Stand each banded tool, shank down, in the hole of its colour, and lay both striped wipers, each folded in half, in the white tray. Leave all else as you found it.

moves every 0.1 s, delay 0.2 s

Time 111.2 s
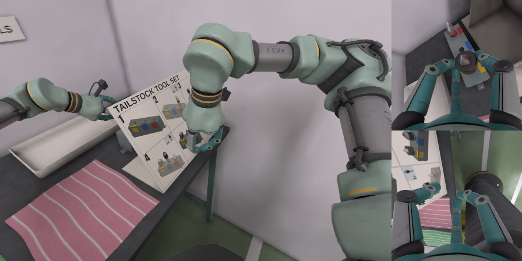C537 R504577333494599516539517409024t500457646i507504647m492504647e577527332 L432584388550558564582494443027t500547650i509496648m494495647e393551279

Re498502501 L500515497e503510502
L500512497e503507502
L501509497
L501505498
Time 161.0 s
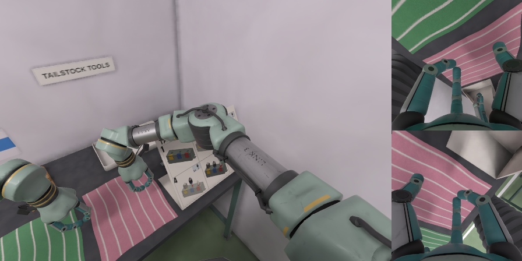C537 R453639349515598512561500421048t500423647i508505647m491505647e511560333 L411639317515598511438500579051t500580646i509495647m491495646e369559251

hold
R505509500 L504509500
R508520502 L507521502
R512536504 L511536503
R513544506500499500500 L514544505
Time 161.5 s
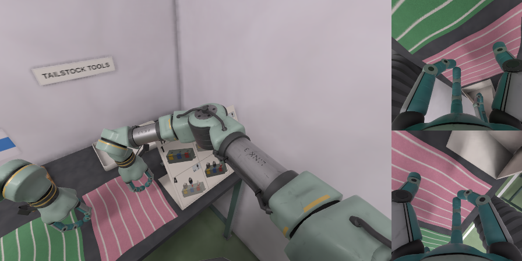C537 R453640349515598512561500421050t500420647i508505647m491505647e511561333 L412640317515598512438500579051t500580646i509495647m491495646e370559252

R513546506 L514545504
R511541505 L512540504501499500500
R508532503 L508532503e510520510
R506525502 L506525502
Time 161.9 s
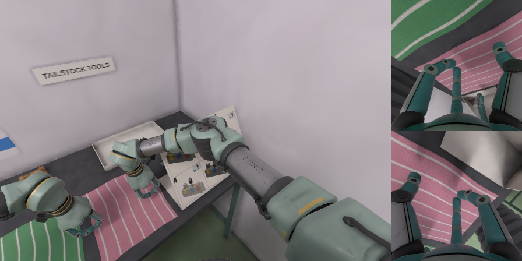C537 R457654351515598512562500422050t500420647i508505647m491505647e513569332 L415654318515598511438501579051t500580646i509495647m491495646e373568255

R504515500 L504516501
R503507500
Li500499500
L502502500
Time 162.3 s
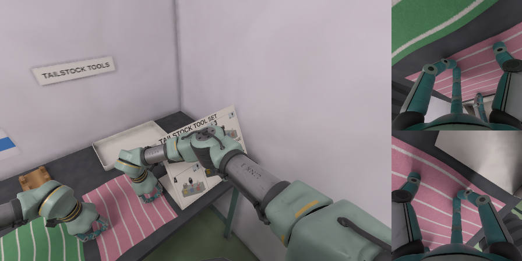C537 R458662352515598512562500422049t500420647i508505647m493504646e513576331 L417662320515598512438500578050t500580646i509496646m491495646e375573258

hold
hold
Lt500485502
Lt500470505
Lt500470504
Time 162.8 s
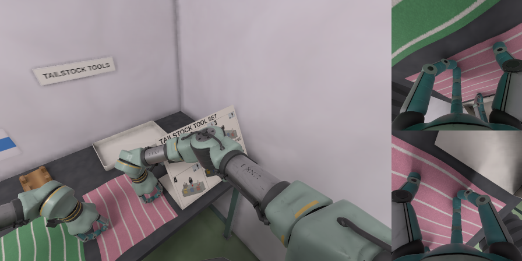C537 R458662352515598512562500422049t500420647i508505647m493504646e513576332 L417662320515598512438500578050t500580646i508496645m491495646e375574259

Lt500467499
Lt500469497
Lt500468494
Lt500472492
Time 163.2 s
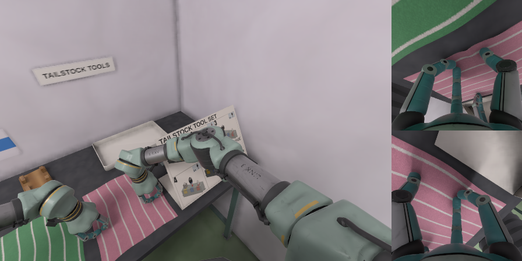C537 R458662352515598512562500422049t500420647i508505647m493504646e513576332 L417662321515598513438499578033t500554650i509494646m491495646e375573259

Lt500478494
Lt500484497
Lt500487499
Lt500486497
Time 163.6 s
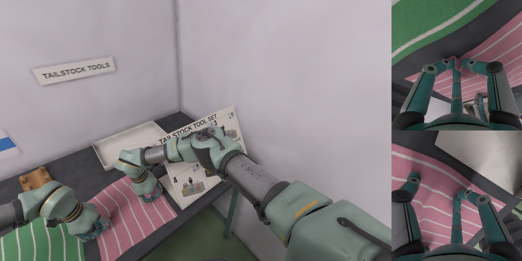C537 R458662352515598512562500422049t500420647i508505647m493504646e513576332 L417662320515598512438500578007t500516643i507497645m491495646e375574259

Lt500484495
Lt500485493
hold
hold
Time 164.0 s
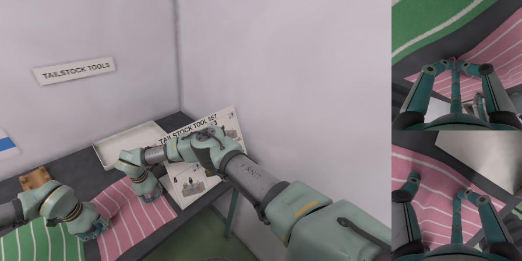C537 R458662352515598512562500422049t500420647i508505647m493504646e513576331 L417662320515598513438499578004t500508644i507493646m491491647e375573258

Lt500488493
Rt500513502
Rt500530506
Rt500530504
Rt500533501
Rt500533498
